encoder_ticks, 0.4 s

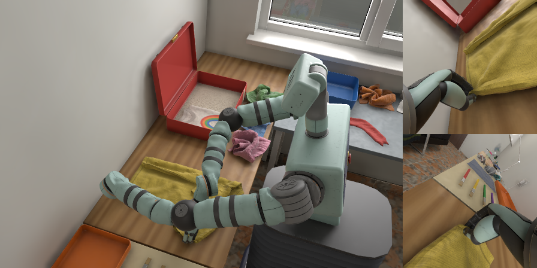R joints 91 4 -86 80 72 -51 41, 384 239 12, 0 0 -100, 21 98 0, 0, tips 13 37 101, 15 49 104, 3 48 103. L joints 76 33 -48 40 116 -72 -41, 685 157 12, 0 0 -100, -38 92 0, 0, tips 13 -37 101, 16 -48 103, 3 -47 102. Torso joints 153. Base. Camera 151 958 1171, 22 -71 -67, -94 -34 4
3085,2090,1066,2960,2862,1470,2515,0,13,37,101,15,49,104,3,48,103,2909,2422,1496,2498,3369,1233,1583,0,13,-37,101,16,-48,103,3,-47,102,153,0,0,2048

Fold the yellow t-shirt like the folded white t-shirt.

3083,2096,1065,2968,2859,1469,2518,0,16,57,91,17,31,97,4,41,101,2911,2416,1496,2488,3368,1234,1579,0,17,-57,91,17,-32,97,4,-41,100,152,0,0,2048
